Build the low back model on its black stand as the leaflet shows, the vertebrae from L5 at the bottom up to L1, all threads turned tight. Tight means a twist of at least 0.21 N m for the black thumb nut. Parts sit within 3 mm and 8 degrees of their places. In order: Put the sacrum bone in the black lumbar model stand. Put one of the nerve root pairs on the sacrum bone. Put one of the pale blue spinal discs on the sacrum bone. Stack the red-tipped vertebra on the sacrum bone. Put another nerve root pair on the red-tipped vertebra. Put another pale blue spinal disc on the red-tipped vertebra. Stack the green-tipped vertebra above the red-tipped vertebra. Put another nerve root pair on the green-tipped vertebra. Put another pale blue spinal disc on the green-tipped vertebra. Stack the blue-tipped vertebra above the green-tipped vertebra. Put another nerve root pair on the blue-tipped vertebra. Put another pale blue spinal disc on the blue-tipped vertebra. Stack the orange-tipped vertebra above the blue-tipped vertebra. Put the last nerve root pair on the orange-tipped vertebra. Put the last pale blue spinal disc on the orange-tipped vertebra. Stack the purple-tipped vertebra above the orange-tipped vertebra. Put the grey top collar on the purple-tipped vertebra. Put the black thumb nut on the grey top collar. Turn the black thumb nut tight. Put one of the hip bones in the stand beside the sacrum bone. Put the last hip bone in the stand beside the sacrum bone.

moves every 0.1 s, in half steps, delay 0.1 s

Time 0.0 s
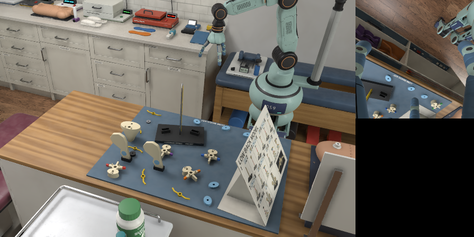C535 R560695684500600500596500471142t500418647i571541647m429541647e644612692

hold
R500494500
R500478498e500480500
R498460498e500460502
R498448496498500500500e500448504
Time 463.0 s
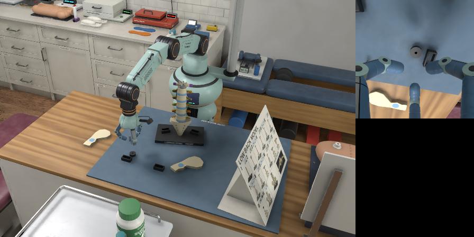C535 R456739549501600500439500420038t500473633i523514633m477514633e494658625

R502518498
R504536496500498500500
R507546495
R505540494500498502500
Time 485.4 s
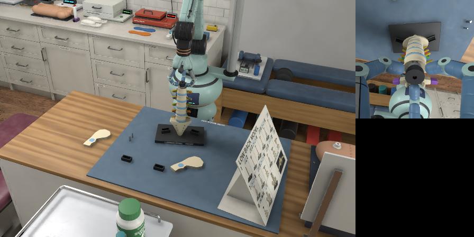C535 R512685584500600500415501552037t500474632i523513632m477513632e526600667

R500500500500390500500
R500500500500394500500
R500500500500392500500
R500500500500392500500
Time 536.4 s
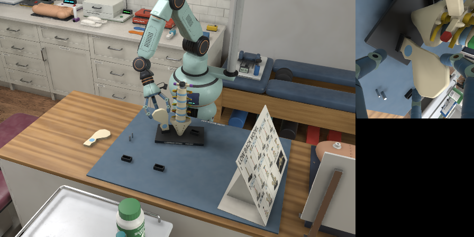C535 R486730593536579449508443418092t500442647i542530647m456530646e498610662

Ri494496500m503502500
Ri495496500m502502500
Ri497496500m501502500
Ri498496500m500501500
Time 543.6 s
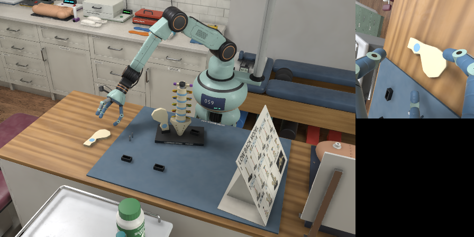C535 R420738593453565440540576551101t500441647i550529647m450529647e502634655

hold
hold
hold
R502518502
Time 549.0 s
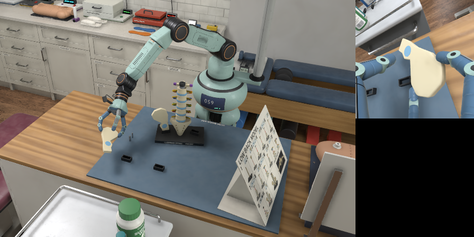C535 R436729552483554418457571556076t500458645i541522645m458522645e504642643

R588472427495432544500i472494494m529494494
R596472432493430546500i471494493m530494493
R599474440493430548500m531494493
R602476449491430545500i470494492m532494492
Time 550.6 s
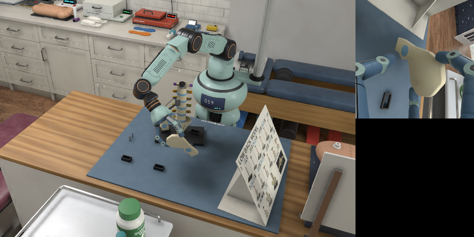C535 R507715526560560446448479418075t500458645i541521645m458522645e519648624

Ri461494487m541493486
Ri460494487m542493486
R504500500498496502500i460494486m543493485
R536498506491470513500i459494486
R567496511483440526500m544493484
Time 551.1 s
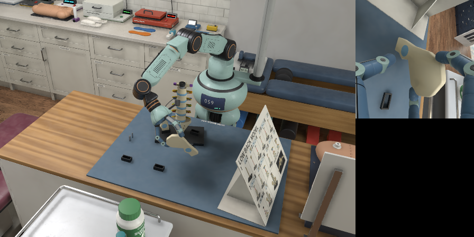C535 R507716526560559447449478417075t500458645i541521645m458522645e519648624

R578494519481426530500i458495485
R574494524481424530500m545493484
R569494530479422526500i457495485m545494484
R561496533481422524500
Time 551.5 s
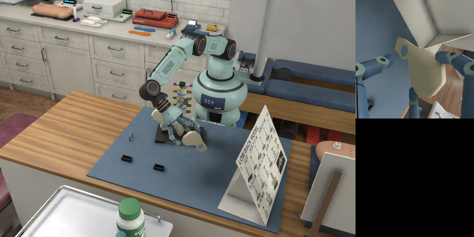C535 R522715530568567471500460408075t500458645i541521645m458522645e525649619

R554498536484420522500i456495484
R550500540484420518500m545494484
R544502543486420515500i455495484
R539504546489418513500
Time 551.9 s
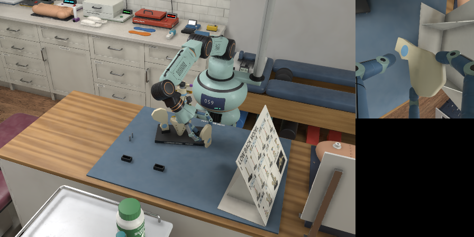C535 R534715539564576500556453432075t500458645i541522645m458522645e532651615

R533508550491418509500m546495484
R528508553493418505500i455495484
R524512559496416502500
R519514562498418498500i454496484
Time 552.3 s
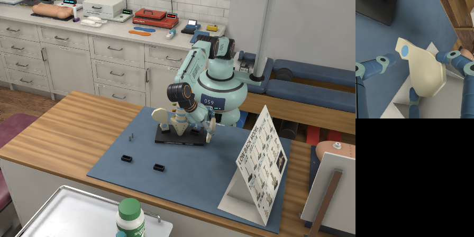C535 R541716550549582530587454481075t500458645i541522645m459523645e541650612

R515516566501418492500
R511516568505418488500i454496483
R505514569507420487500
R499510566510424485500m546495483
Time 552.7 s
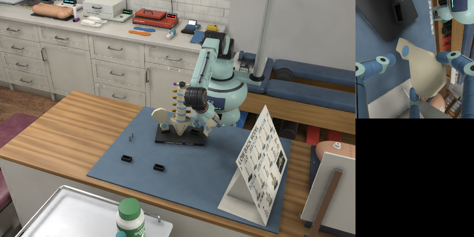C535 R544719565528580554579449534076t500458645i541523645m458523645e549644612

R488508553512440485500
R476512538509460489500
R468516521505478494500i454496483
R465516508502492498500
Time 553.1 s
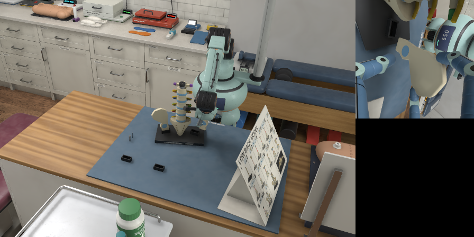C535 R541722577509574567552439560076t500458645i541523645m458523645e553641613

R477510504m547495483
hold
hold
R500500500m547495483
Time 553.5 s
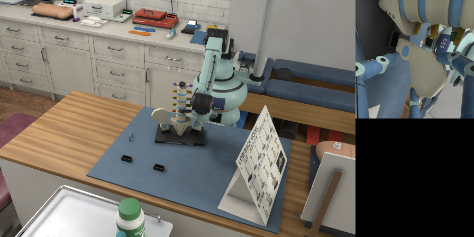C535 R536724578507573568549438561076t500458645i541523645m458524645e551642612

hold
hold
R494500499494498503500
R490500499487496505500m547495483
R492498499490496503500
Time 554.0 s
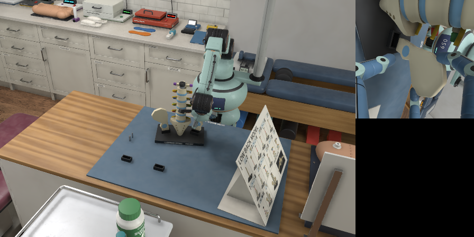C535 R536724578506574567550440563076t500458645i541524645m458524645e551641613

hold
hold
hold
hold
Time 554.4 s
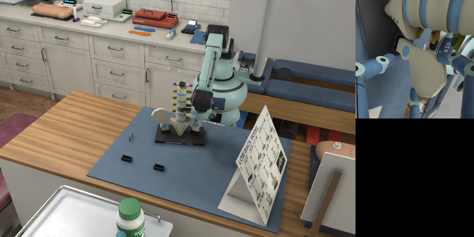C535 R534724578504577563549443566076t500458645i541524645m459524645e551638614

hold
R502500500500500502500
hold
hold
R500502500
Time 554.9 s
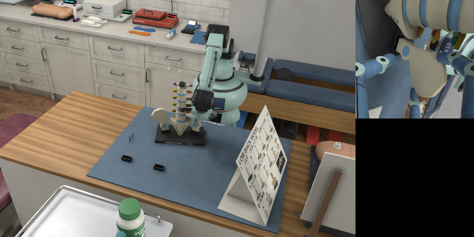C535 R535724578503577563550444566076t500458645i541524645m459524645e551638614

R500504500
R500506500
R500506500
R500504500
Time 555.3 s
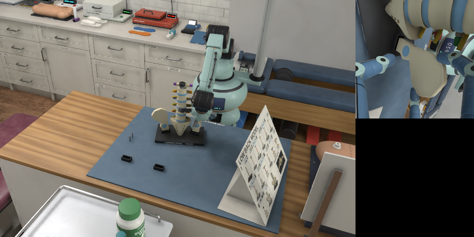C535 R535725578503577563550444566076t500458645i541524645m459524645e551638614

R500504500
R500506498
R500506498
R502506500
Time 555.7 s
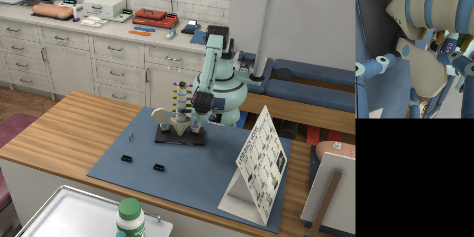C535 R535726578503577563550444566076t500458645i541525645m459524645e551639614

R502508500
R500510500498500498500
R498510500
R498508500498500498500i454493483
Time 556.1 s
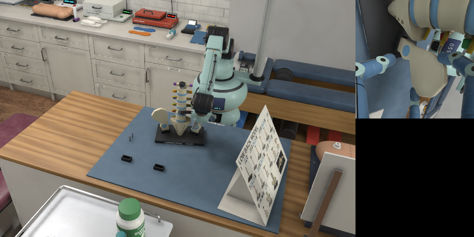C535 R535728578503578563549444567077t500458645i541525645m459524645e551640613

R500506500
R502506500
R502506500
R500504500
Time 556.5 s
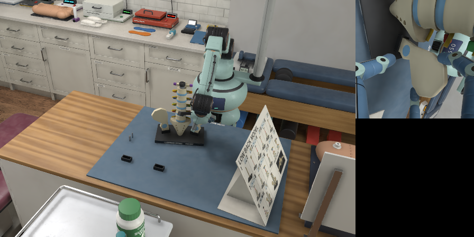C535 R535730578504578563549444567077t500458645i542525645m459524645e551640613

R500506500i454492484
R500506500
R500500500
Ri454490484
Rm545493483
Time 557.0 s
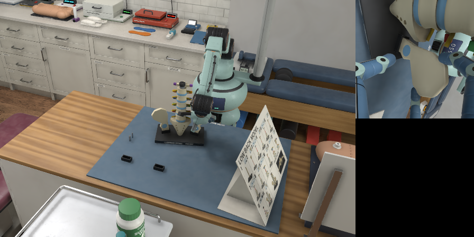C535 R535730578504578563549444567078t500458645i542526645m460525645e551641613

hold
Ri454490484
Rm545492483
R498500500498500498500
R498498500497500494500i455489484
R500496500497500492500m545492484
hold
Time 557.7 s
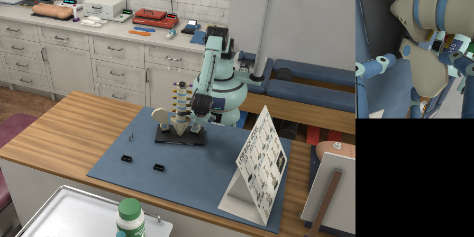C535 R534730578505578562548444567077t500458645i542526645m460525645e550640613

hold
hold
Rt500495502i457491489m542495488
hold
Ri458491489m541495488
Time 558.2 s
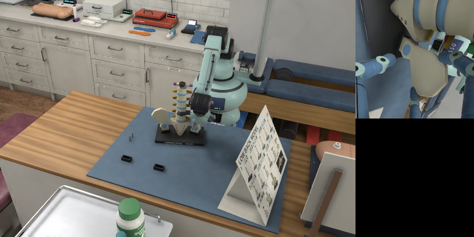C535 R534729578506579562547443568078t500456646i543526645m460524646e550640614

Rt500499500
Rt500497500i459492490m538497489
R500502500m538498489
R500502498t500495500i461493492m535499491
Ri462493492m534500492
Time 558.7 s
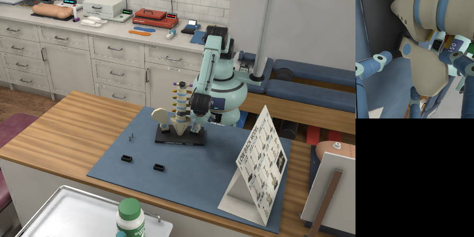C535 R534729578506579562547443568082t500450647i543527646m460524646e550640614

R500502498t500495500i464494493m531502493
R500502498i465493493m529502493
R502502498i466493494m528502494
Ri467492494m527502494
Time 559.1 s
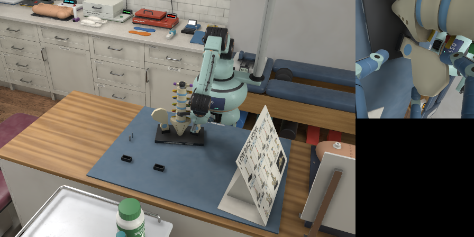C535 R534730577506578562547443568087t500445647i543529647m460526647e550640613

Rt500497499i470493495m523503495
R502500498t500497500i471493496m521504496
Ri472493496m519504497
Ri473493496m518504497
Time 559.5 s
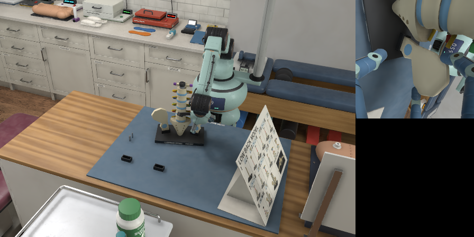C535 R535730577506578562547443568090t500442647i543530647m459527647e550641613

R502500500i474493497m516504497
Ri476493497m515505497
Ri477493498m513505498
Ri479493498m512505498
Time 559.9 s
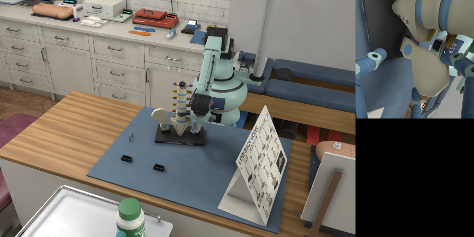C535 R535730577506578562547443568092t500442647i542530647m458528647e550641613

Ri480493498m511505498
Ri481494498m509505498
Ri483494498m509504498
Ri485494499m509504499
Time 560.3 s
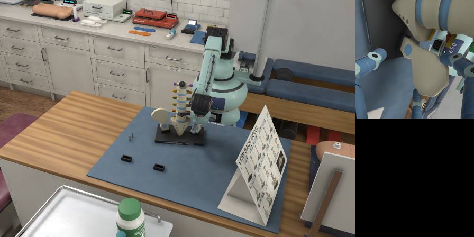C535 R535730577506578562547443568093t500442647i541530647m456531647e550641613

Ri487495499m508503499
Ri489495499m507503499
Ri491495499m505499500
Ri492495499m504499500
Ri493495500m503499500
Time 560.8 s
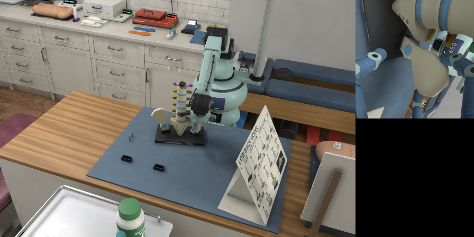C535 R535730577506578562547443568094t500442647i542530647m456533646e550641613

Ri495496500m504501500
Ri497496500m503500500
Ri498496500m502500500
Ri500496500m501500500
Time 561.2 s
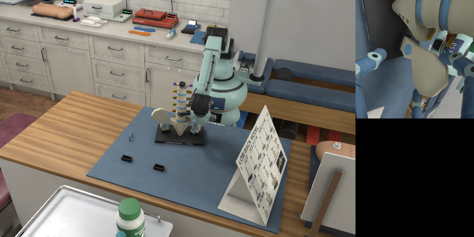C535 R535730577507579562547443568094t500442647i543528647m455532646e550641613

Ri501497500m500499500
Ri502499500m499500500
Ri502500500m498499500
Ri503502500m496498500
Ri505503500m496498500
Ri504503500
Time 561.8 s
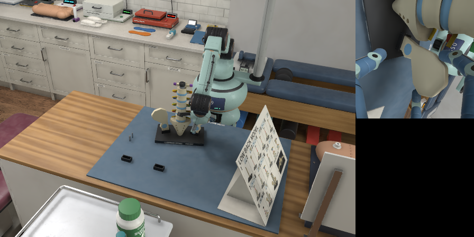C535 R535730577507579561547443568095t500442647i546525647m453530646e550640613

Rm498500500
Ri502502500
hold
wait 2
R499486488
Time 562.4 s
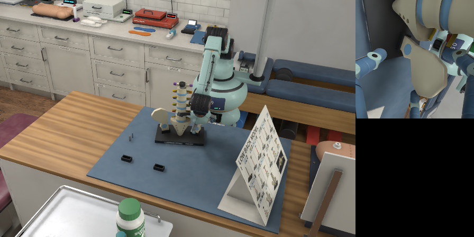C535 R535730577507579561547443568100t500442647i550529647m450529647e550640613

R499470476498500502500
R501458472491498509500
R505454476482494518500t500501500m501499500
R509458493471490529500t500505500i496497500m505497500
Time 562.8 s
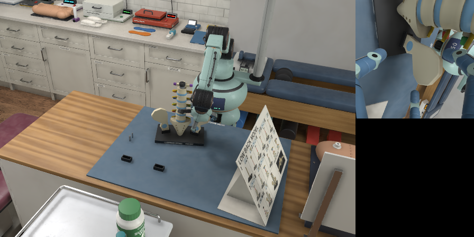C535 R535723572503582558548449571100t500442647i550529647m450529647e551640613

R513466507460488534500t500502500i498499500m502499500
R518472518454484531500t500503500i496498500m504498500
R522480522455482525500t500498500i500500499m499500500
R522488520464484516500t500499500
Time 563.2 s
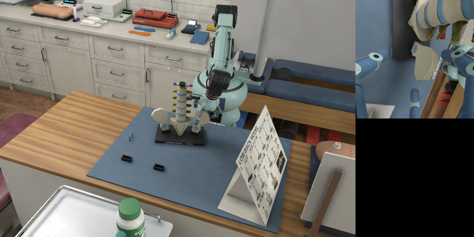C535 R537717573478593530548483586093t500445647i547527647m454527647e560620627

R518496516475488507500i501501500m498501500
R511500507488494503500
hold
R500500500500500500500
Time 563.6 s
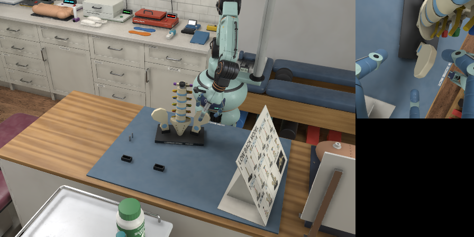C535 R540716576471595514542500591096t500444647i548528647m452528647e564609639

hold
R498502502
R494516503500498500500
R488528503500496502500
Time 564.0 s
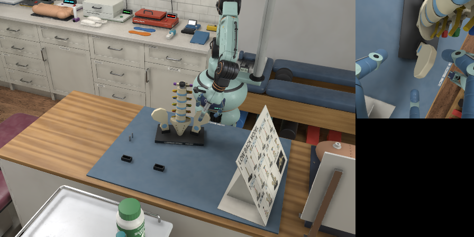C535 R540716576471595513542500591096t500444647i548528647m452528647e564609639

R486534502
R487534505502498500500
R489530505
R491524505
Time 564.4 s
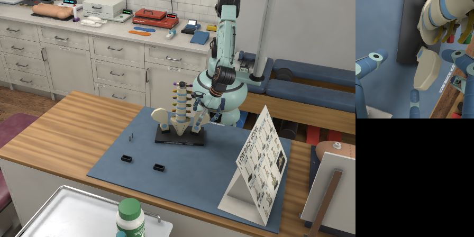C535 R537723577470594514540499592096t500444647i548528647m452528647e563611637

R496514504
hold
hold
Rt500506500i495497500m505497500
Rt500512500i490494500m511494499
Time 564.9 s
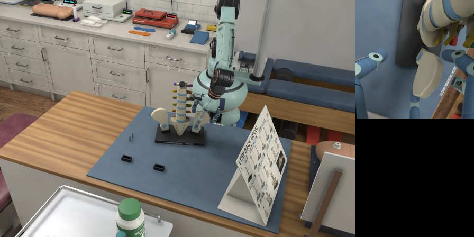C535 R536726577470594514540499592096t500444647i548528647m452528647e563612635

Rt500511499i490494499
Rt500499500i499499500m501499500
Rt500499499i495498499m505498500
Ri494498500m506498500
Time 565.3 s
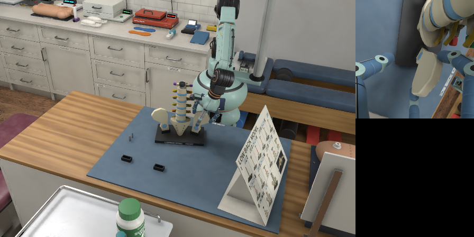C535 R536726577470594514540500592081t500454646i543524647m457523646e563612635

Rt500505499i491496499m509496499
Rt500504500
hold
Rm508498500
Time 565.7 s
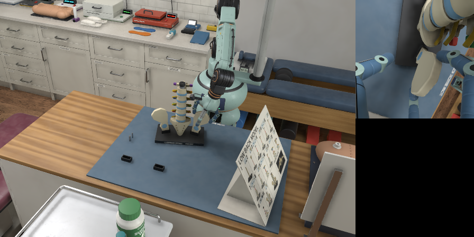C535 R536726577470594514540500592078t500455646i543522646m457522646e563612635

hold
hold
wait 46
R500492500
R500484498
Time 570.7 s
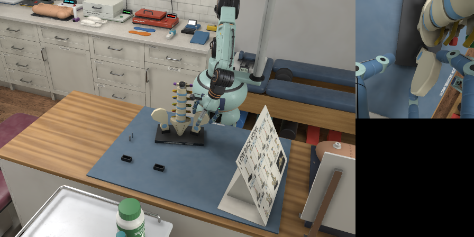C535 R536726577470594514540499592077t500456646i543522646m457521647e563612635

R500480498
R500480500
R500480500
R500482500
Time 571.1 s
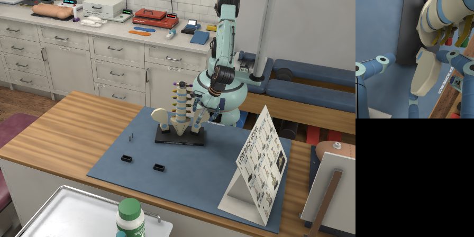C535 R536722577470594513540500592077t500456646i543522646m457521647e563610637

R502488500
hold
hold
hold
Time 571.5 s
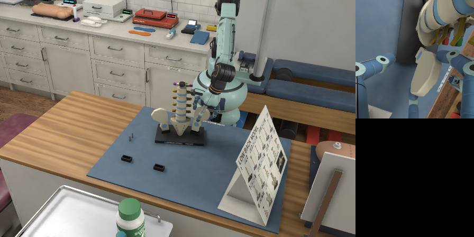C535 R536720577470594513540500592077t500456646i543522646m457521647e563609638

hold
hold
hold
hold
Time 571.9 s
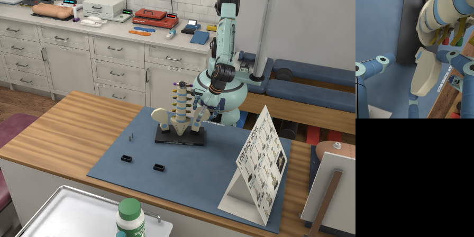C535 R536720577470594514540500592077t500456646i543522646m457521647e563609638

hold
hold
hold
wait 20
R500500502498500500500
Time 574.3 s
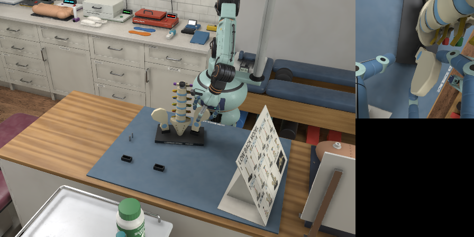C535 R536720577470594514540500592077t500456646i543522646m457521647e563609638

R501504508496500500500
R501504510496500500500
R501504506
R500504500
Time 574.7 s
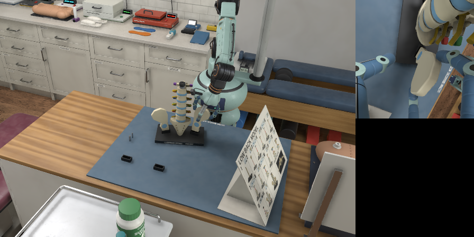C535 R537721578470595511540502592077t500457646i543522646m457521647e563608640

R500506498
R500504500
R500504500
R500504500
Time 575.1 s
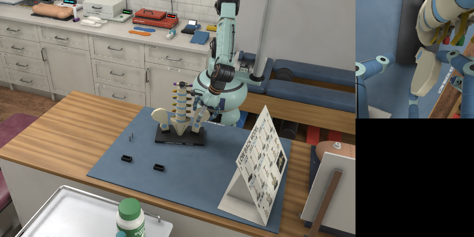C535 R537722578470595511540502592077t500456646i543522646m457521647e563609639

R500506500
R500506500
R500506500
R500506500
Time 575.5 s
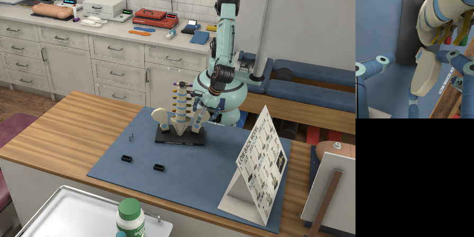C535 R537723578470595511540502592077t500456646i543522646m457521647e563609639

R500508502498500498500
R498508502
R498508502
R500508500500500498500
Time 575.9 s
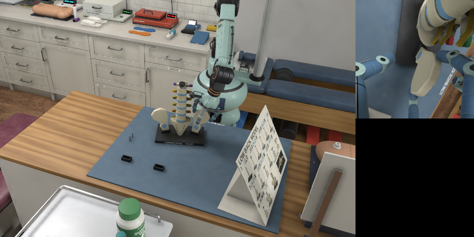C535 R536725578471595511540502592077t500456646i543522646m457521647e563609638

R500506500
R500504500
R500506500
R500500500
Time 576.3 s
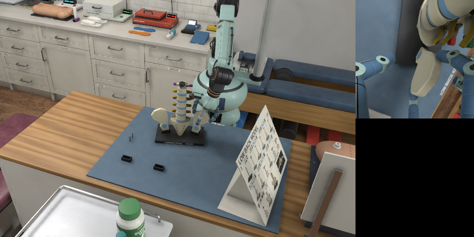C535 R536726578472595511540502592077t500457646i543521646m457521647e562610638

Ri492499500
hold
hold
hold
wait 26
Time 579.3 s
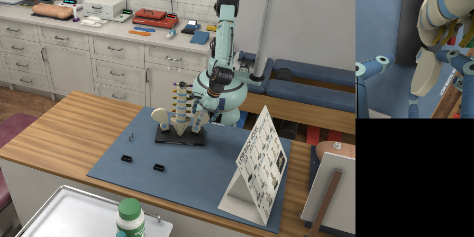C535 R536726578472595511540502592077t500456646i543521646m457521647e562610638

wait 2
R498498500496500496500
R498496500495500493500
hold
R500498500500500498500
